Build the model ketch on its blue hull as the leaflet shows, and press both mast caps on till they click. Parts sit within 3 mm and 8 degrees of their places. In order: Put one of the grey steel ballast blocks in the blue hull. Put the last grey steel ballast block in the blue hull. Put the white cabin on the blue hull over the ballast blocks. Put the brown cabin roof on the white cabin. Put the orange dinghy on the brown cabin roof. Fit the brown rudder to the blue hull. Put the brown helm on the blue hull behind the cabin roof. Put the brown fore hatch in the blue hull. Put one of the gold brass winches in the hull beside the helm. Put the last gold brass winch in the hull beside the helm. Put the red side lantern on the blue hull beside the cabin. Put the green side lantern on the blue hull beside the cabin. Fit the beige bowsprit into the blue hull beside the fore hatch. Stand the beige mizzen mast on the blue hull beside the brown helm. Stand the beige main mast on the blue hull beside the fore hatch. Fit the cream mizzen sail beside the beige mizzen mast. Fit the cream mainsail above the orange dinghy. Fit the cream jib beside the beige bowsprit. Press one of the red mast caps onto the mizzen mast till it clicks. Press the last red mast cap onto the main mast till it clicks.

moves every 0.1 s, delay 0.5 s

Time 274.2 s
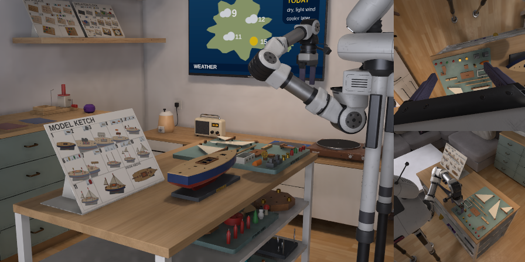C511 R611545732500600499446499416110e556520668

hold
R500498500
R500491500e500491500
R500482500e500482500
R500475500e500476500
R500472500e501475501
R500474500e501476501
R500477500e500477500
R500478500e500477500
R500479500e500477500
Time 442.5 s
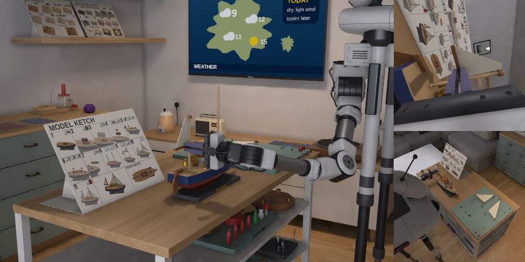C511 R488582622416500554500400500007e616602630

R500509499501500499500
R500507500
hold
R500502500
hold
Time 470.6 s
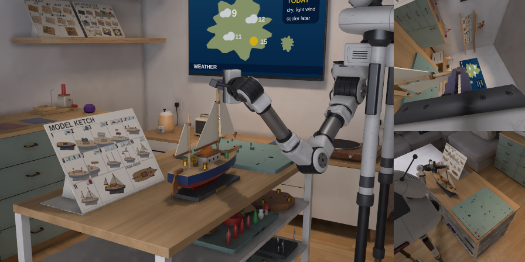C511 R516535666462500592499400499007e596599640

hold
hold
R500502499
R500504499500500501500
R500507499
R500507500
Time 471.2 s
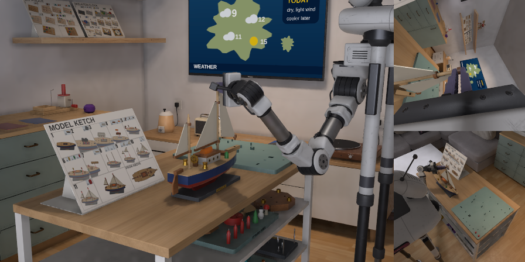C511 R516538666462500592499400499007e597601640

R501505500
hold
hold
hold
R499505501
R499509501499500500500
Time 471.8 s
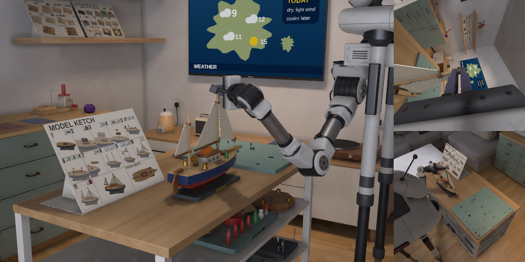C511 R516540666462499592499400499007e597602641

R500511501
R500510500
R500509500
R500508500
hold
hold
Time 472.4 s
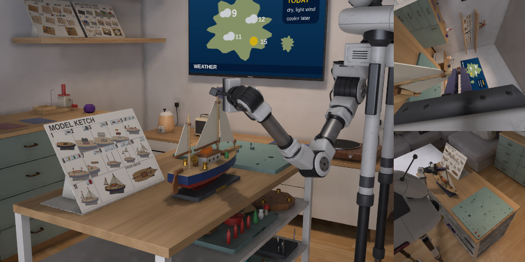C511 R516543666462500592500400500007e598603642

hold
R500501500500500500510
R500501500500500500507
hold
hold
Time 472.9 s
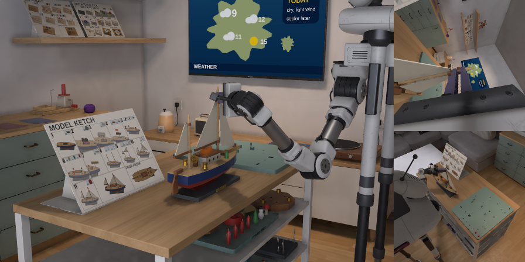C511 R516546666462500592500400500007e599605643

hold
hold
R502499495
R506499486
R513500483497502500510
R519500491492504501500
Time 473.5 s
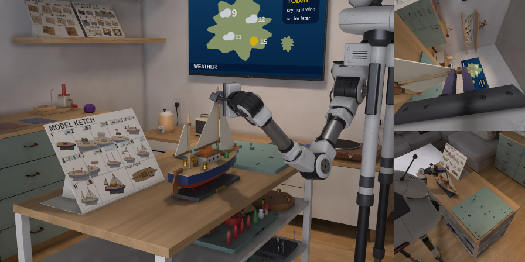C511 R516546666462500592499400500015e600605643

R523499505487506501500
R523499519483508501500
R522499527482509502500
R521499529482509502500e502486485
R520499529482509502500e507480477
R518500529481508502500e508475474
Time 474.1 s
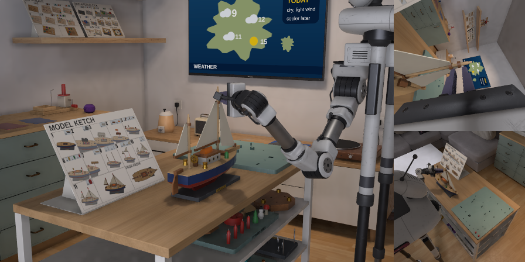C511 R521546661464504593500400505014e601604640

R515501529481508502500e505471475
R512502529482509501500e502465475
R508502528482509501500e499460476
R506503528482509502500e492462484
R505502529482509502500e487461489
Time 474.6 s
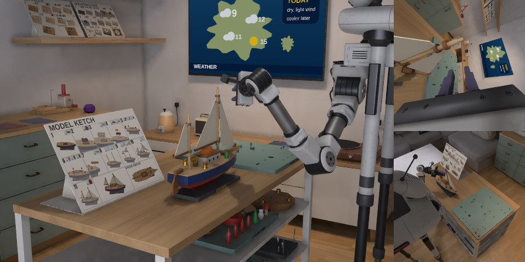C511 R532546673477533592506406535024e602597633

R503502529482508502500e486458491
R503503529482508502500e483457495
R504504529482508502500e483455498
R507505530482509501500e481454502
R510507531482509502500e480457507
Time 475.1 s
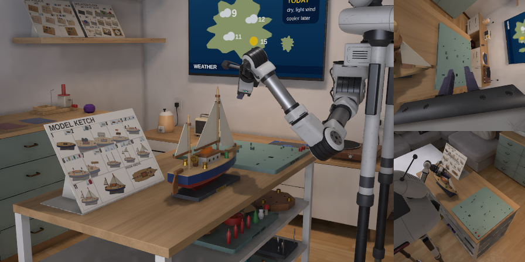C511 R538548688489561579516423562024e602579622

R514511534482508502500e476466514
R519515538482508502500
R526520539484507501500e481462515
R531523538487506501500e486463513
R535526535490505501500e485478515
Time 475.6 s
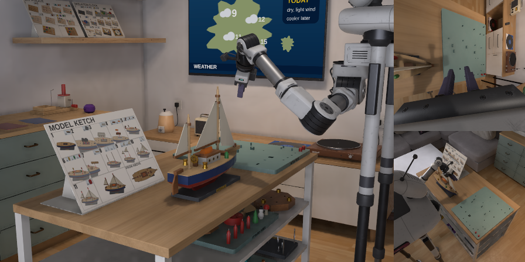C511 R541550703497583556529447580024e593556620

R537528534493504501500
R538530532495502501500
R539529531496502500500
R540529531496502500500
R539530532496502500500
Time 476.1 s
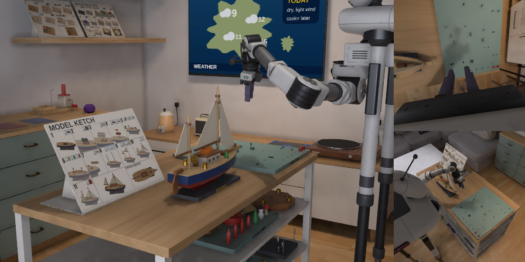C511 R552559721500596529542473587024e582538627

R539530532496502500500
R539530531496503500500
R539530531495503501500e472495555
R540530532495502501500e472498561
R540530532496502500500
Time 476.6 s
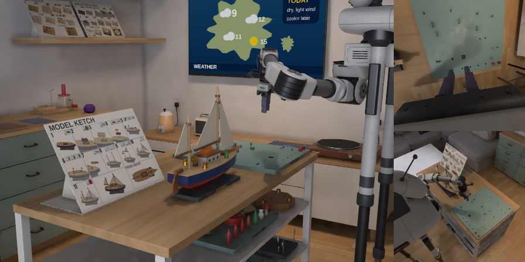C511 R572574738500598519546483587024e572534638

R540529531496502500500
R539529531496502500500
R539529532495502500500
R536532529496502500500
R530534523497502500500
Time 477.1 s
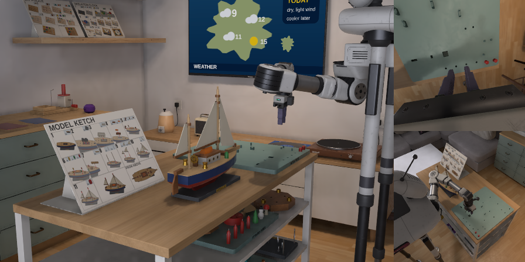C511 R592590753500600510550492586024e558530664

R519534514
R508531506499501500500
R502523501
R500511500
hold
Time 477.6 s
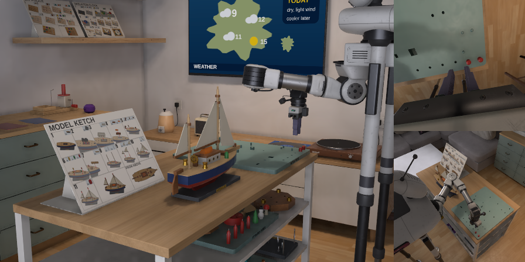C511 R612605769500600501553499585024e553533701

hold
hold
hold
R499506500500499500500e498507497
R499512500500499499500
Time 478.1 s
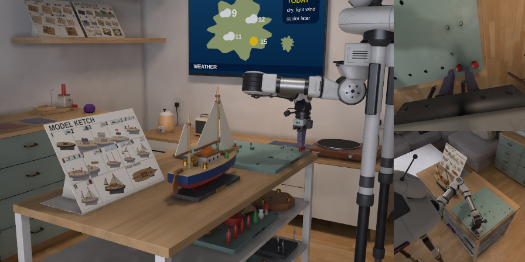C511 R617618772500600499555501584024e554540712

R500514500
R500512500
R500507500
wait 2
R500500500500500500476
hold
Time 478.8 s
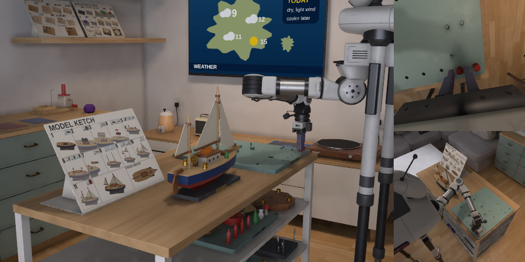C511 R617622772501600499554500584024e553543711

hold
hold
hold
hold
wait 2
R500492500
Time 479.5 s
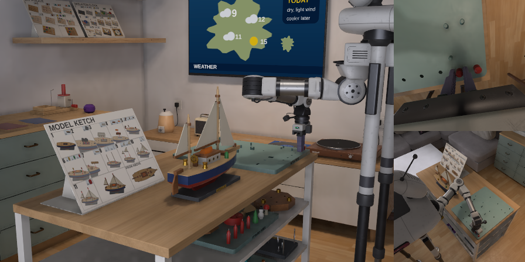C511 R617624772501600500554500584016e553544712

R500481500
R498467498
R494457496
R483455488
R472459480500500500500
R463465473
R459470471
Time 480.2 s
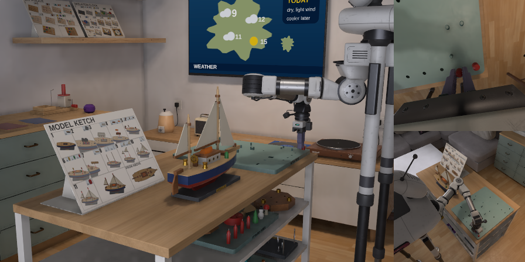C511 R617619772501600500554500584015e553542711

R458473470e508492439
R457473470e511496441
R457473469
R457473469
R458473470
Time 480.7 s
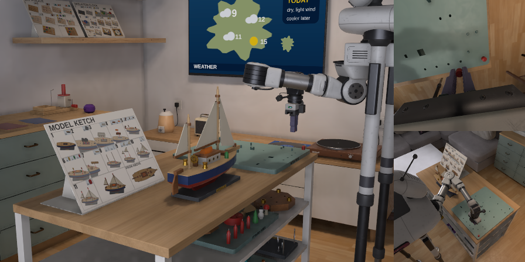C511 R604598764500600500554500584015e553530693

R458473470500500500500
R459474468
R460475465
R462475463e520502468
R464476461e522499469
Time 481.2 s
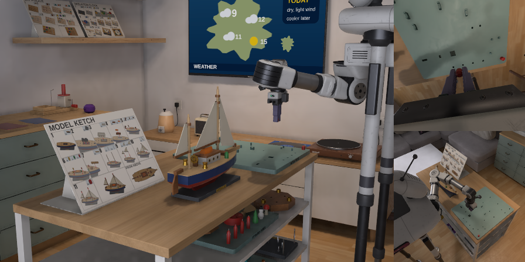C511 R583584749501600500554499584015e559527663

R466477459e528485469
R468478457500500501500e529484472
R471480455e528490474
R473482452e530486477
R475483450e530486479
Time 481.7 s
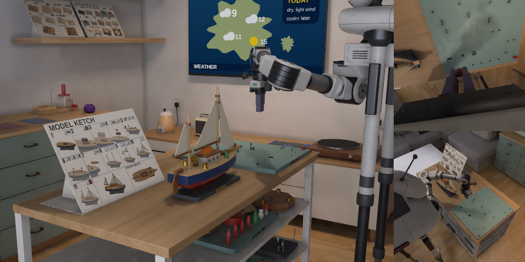C511 R562571731501600501554499584015e570526644

R478483449
R480485448e528493482
R481487446e530487485
R483488445e526491487
R483487446
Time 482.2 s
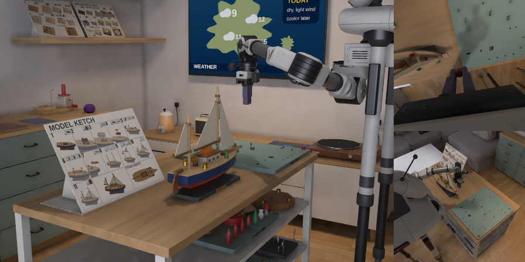C511 R546560708500600501554499584015e584520629

R480488447
R477490448
R473492450e505489502
R468494453e499486506
R463495456
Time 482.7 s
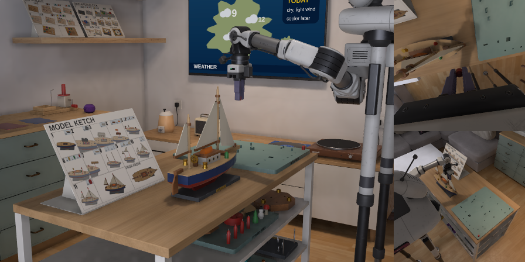C511 R536553681500600501554499584015e599516620

R460497459
R457499461
R456500463
R454501464500500500500
R456502465
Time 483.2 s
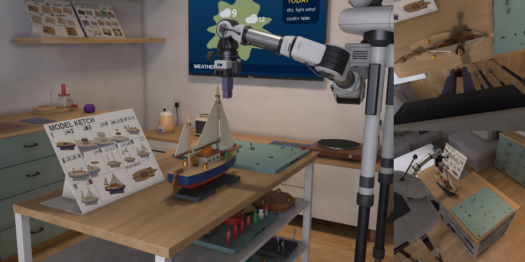C511 R522548655501600502554498584015e602514619

R463507471
R472511478
R483512488
R493509497
R498505501
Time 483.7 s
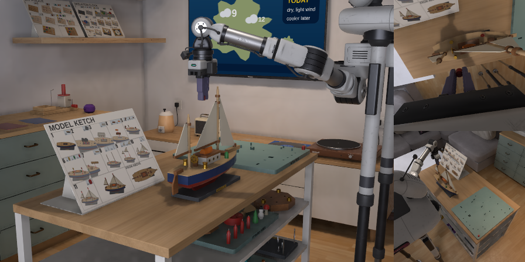C511 R500547635501600502554497584015e588515628

hold
hold
hold
hold
hold
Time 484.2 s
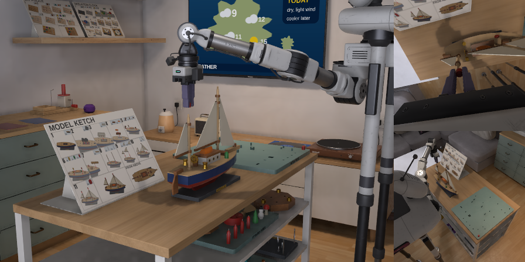C511 R490552627500600501554499584015e576518639

R500499501
hold
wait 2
R500504498
R500508497
R500510496500500499500
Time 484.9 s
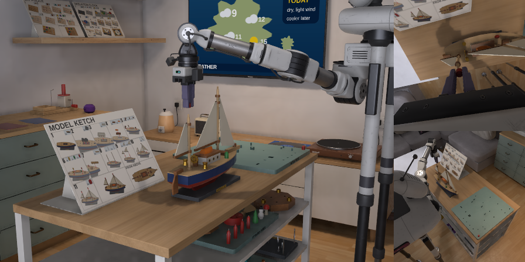C511 R490552627500600501554499584015e576518639

R500509496
R500509498
R500508499
R500508500
R500508500
R501506500
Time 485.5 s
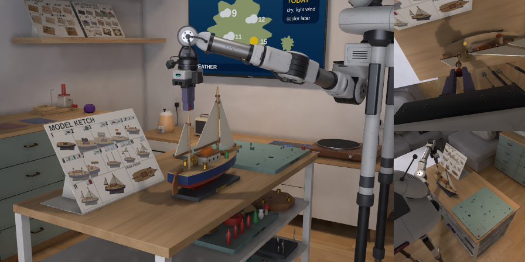C511 R490554626501600501554498584015e576519638

hold
hold
hold
R499503500
R500505500
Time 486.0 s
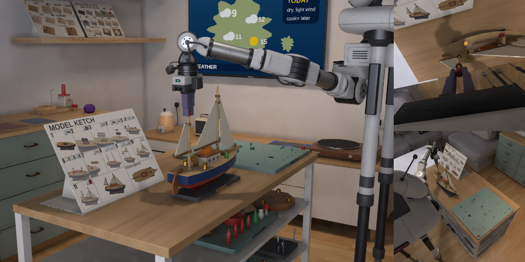C511 R490559626501600501554498584015e577521637

R500507500
R500509500
hold
R499507500
R499503499
R499498499
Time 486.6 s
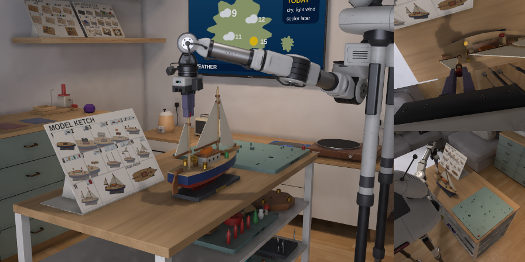C511 R490559626501600501554498584015e577521636

R499497500
hold
hold
hold
hold
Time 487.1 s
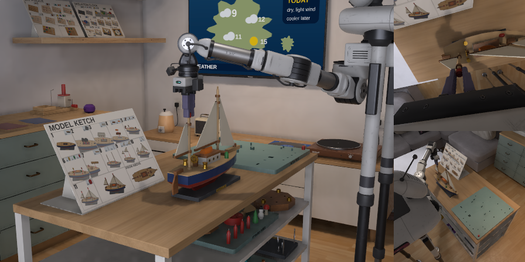C511 R490559626501600501554498584015e577522636

hold
hold
R500500499
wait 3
R500502500
R500503500
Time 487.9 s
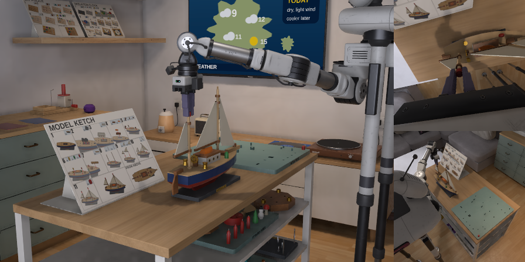C511 R490559626501600501554498584015e577521636

hold
R500501500500500500510
R500501500500500500509
hold
hold
R500498500
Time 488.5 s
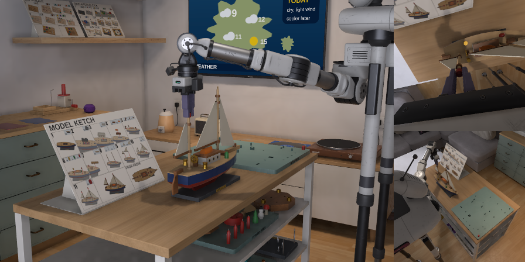C511 R490559626501600501554498584015e577521636

R500489500
R502479501
R513477511
R525480521
R536487530499500500500
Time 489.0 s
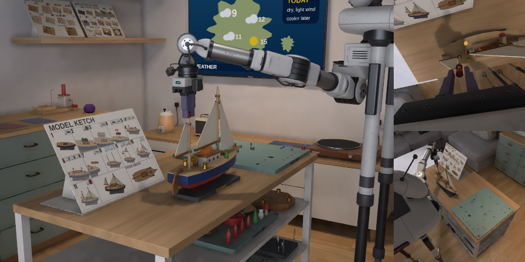C511 R490560626501600501554498584024e577522636

R542493535
R545497538
R545498538500500500500
R543499540
R541500542500500500500
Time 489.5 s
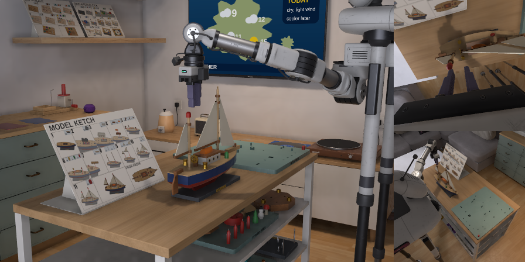C511 R495552630501600501554498584024e582517633

R537502545
R534505548
R529507551
R525509553
R521511555
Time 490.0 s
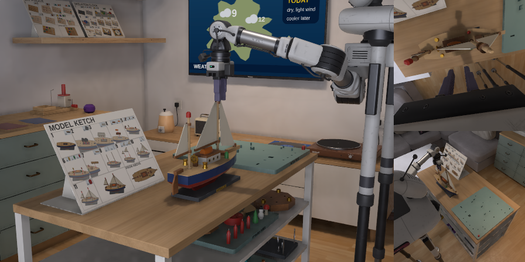C511 R519550651500600500554500584024e600514620

R519513555
R518513555
R517513555500500500500
R519514554
R522515553e470510517
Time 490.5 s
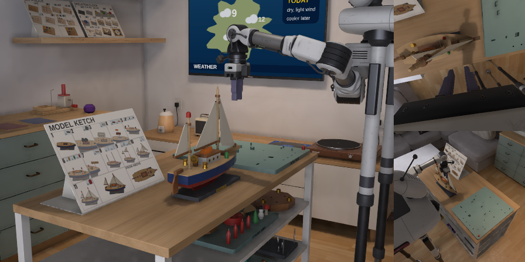C511 R534552673500600499554500584024e604512619

R524516551e469514517
R525518549e472507520
R528519547
R531520546e472507525
R533521543e469515527
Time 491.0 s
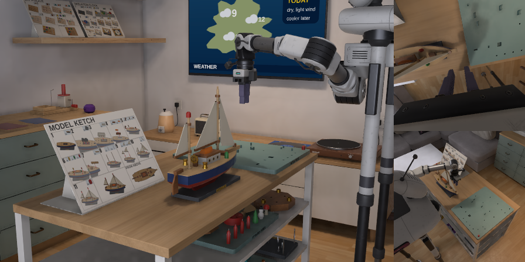C511 R545560704500600499554501584024e594508627

R534522541e471512529
R536522539
R539523538
R540524536
R541525534
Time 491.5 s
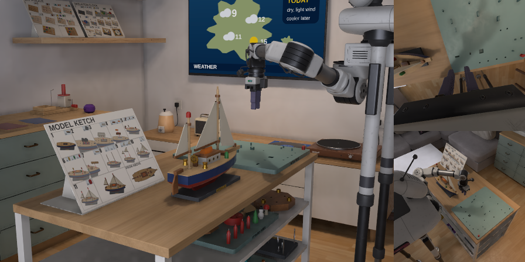C511 R560569728500600499554501584024e579512639

R541525533
R541525533
R541525533
R542525533e486508558
R542525533501500499500
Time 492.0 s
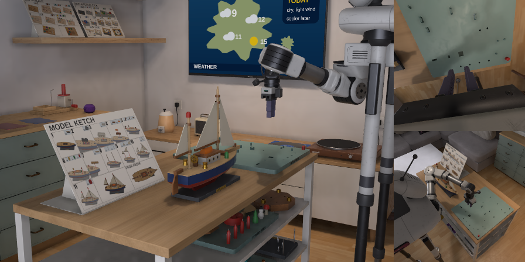C511 R577580746500600499554501584024e566514657

R542525534
R541524534
R541525532
R535529526
R526532520
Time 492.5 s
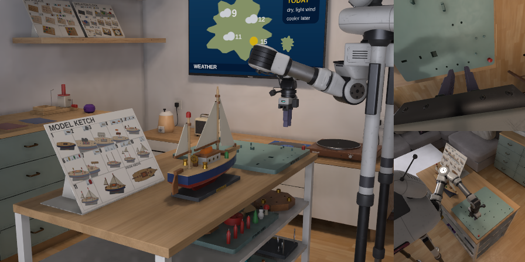C511 R601595764500600499554501584024e557514685

R514531512
R505527504
R500517500
hold
hold
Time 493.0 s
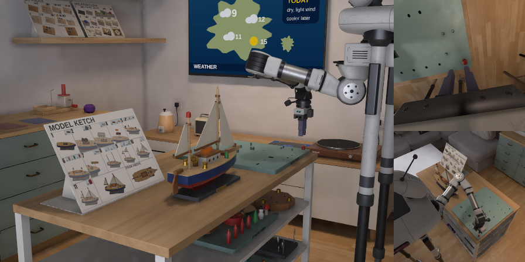C511 R620609779501600499554501584024e558520717

hold
R500507500
R499513500500500501500
R499516500
R499513501
R500508500
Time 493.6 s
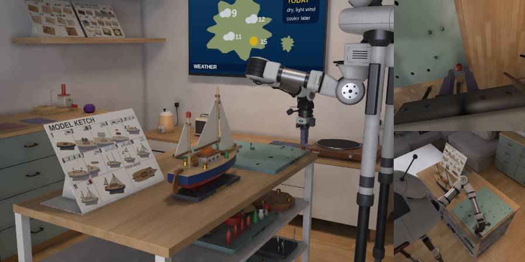C511 R622618781501600499554500584024e559527725

hold
hold
R500499500500500500476
hold
hold
